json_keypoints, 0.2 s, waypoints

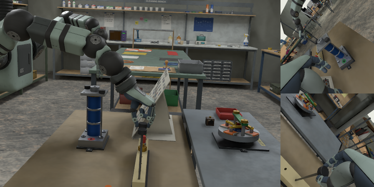R 646 -409 207, 0 1 -100, 100 0 0, 11, tips 13 23 104, 13 56 105, 6 37 58, -8 34 52. L 412 172 251, 0 0 -100, -26 97 0, 52, tips 12 -7 105, 20 -71 105, 5 -71 105, -9 -34 55. Base. Camera 677 -1355 502, -4 98 -21, 100 5 4
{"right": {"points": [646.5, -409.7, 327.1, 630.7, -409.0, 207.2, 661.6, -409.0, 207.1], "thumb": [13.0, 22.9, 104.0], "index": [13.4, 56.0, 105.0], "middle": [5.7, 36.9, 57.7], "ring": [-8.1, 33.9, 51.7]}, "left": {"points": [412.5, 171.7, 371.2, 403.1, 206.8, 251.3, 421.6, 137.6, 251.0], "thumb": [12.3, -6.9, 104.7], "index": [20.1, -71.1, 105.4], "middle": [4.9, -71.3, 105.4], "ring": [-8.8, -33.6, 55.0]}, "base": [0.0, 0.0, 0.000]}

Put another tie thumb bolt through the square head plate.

{"right": {"points": [646.0, -409.9, 333.2, 636.2, -409.6, 213.2, 656.2, -409.0, 213.2], "thumb": [13.9, 33.7, 101.1], "index": [14.7, 44.5, 102.0], "middle": [5.6, 36.8, 55.8], "ring": [-8.1, 33.9, 50.8]}, "left": {"points": [412.3, 171.8, 371.2, 402.9, 207.0, 251.4, 421.6, 137.5, 251.1], "thumb": [12.5, -6.5, 104.7], "index": [20.0, -71.6, 105.4], "middle": [4.9, -72.1, 105.4]}, "base": [0.0, -0.1, 0.000]}
